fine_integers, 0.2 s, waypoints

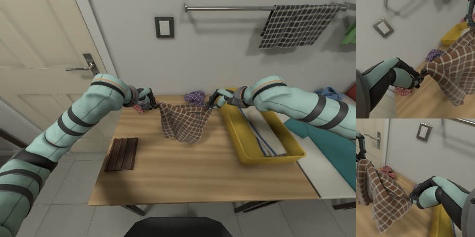R 511 -125 218, 5 45 -89, 98 15 13, 0, tips 14 39 102, 19 49 105, 4 44 103. L 516 97 218, 13 -24 -96, -97 16 -17, 0, tips 15 -40 103, 19 -45 106, 4 -31 101. Base. Head 0 40. Camera 148 -1 558, 67 0 -74, 0 -100 0
51067,-12524,21781,-18137,-21709,-5596,0,1432,3919,10213,1866,4869,10525,389,4359,10266,51635,9722,21771,19537,-23560,4181,0,1450,-4033,10269,1860,-4520,10638,422,-3150,10143,0,0,0,-10,7012

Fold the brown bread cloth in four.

53459,-12857,24009,-18077,-21320,-6067,0,1720,6511,8603,1618,2686,9448,421,3854,9989,53749,9794,23985,19633,-23573,4311,12,1708,-6767,8521,1488,-1811,9160,515,-2668,9744,3,-31,1,-10,7087
